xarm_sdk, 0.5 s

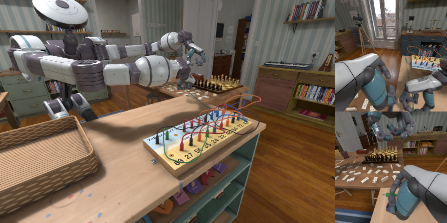R 687 422 79, -53 24 -82, 44 90 -2, 0, tips 24 43 134, 28 69 136, 9 56 79. L 732 504 226, 10 -47 -88, -98 -21 0, 11, tips 24 -36 133, 26 -81 135, 9 -54 93. Camera 1193 -467 372, -53 74 -41, 82 58 -2
right.set_servo_cartesian([686.9, 421.6, 78.8, -178.6, -35.4, 152.8])
right.set_gripper_position(0)
right.move_thumb(24.1, 43.0, 133.5)
right.move_index(27.5, 68.9, 135.9)
right.move_middle(8.7, 56.0, 79.1)
left.set_servo_cartesian([732.5, 503.7, 226.1, 179.9, -28.4, -78.0])
left.set_gripper_position(80)
left.move_thumb(24.5, -35.9, 133.3)
left.move_index(25.9, -80.7, 135.4)
left.move_middle(8.6, -54.4, 92.9)

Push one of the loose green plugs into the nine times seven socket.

right.set_servo_cartesian([608.2, 423.3, 187.6, -179.8, -24.5, 147.6])
right.move_thumb(25.1, 53.2, 128.2)
right.move_index(29.2, 58.9, 129.9)
right.move_middle(8.7, 56.1, 79.1)
left.set_servo_cartesian([710.4, 563.9, 226.8, 180.0, -28.5, -74.9])
left.move_index(26.0, -81.3, 135.5)
left.move_middle(8.6, -54.3, 92.5)
